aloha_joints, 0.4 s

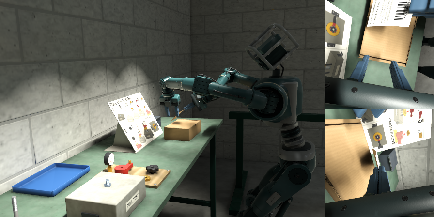R joints 107 19 -106 111 -139 82 12, 542 -21 170, 86 0 -51, 51 0 86, 0. L joints 108 23 -108 62 -53 77 -55, 583 97 156, -1 -36 -93, -100 -2 1, 47. Torso joints 351. Base. Camera -92 1714 509, 41 -90 -18, -91 -41 -4
[1.883, 0.401, -1.878, 1.080, -0.928, 1.345, -0.960, 0.43, 1.873, 0.327, -1.847, 1.946, -2.419, 1.426, 0.218, 0.00, 0.351, 0.000, 0.000, 0.000]

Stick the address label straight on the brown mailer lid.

[1.867, 0.320, -1.870, 1.052, -0.932, 1.318, -0.910, 0.43, 1.841, 0.321, -1.893, 1.956, -2.474, 1.410, 0.262, 0.00, 0.351, 0.000, 0.000, 0.000]
